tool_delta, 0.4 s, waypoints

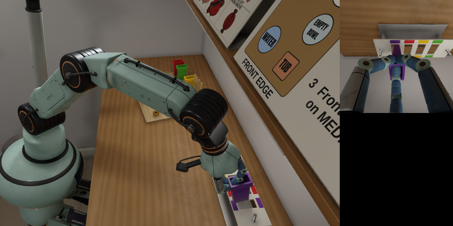R 150 559 423, 33 94 5, 36 -18 92, 4, tips 0 -10 145, 7 1 145, -11 6 146. Base. Camera 756, 0 62 79, 100 0 0

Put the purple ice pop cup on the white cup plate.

R486503510501498500496t500505497i491498495m511493494 B500501500
